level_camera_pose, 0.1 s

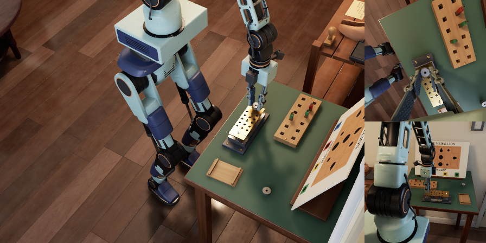R 179 1087 987, 0 100 -1, 76 -1 -65, 23. Base. Camera 1163, -5 76 64, 100 6 0
R545772497500600499576499435023 B500500500

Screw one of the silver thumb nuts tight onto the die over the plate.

R545772497501600500533499405013
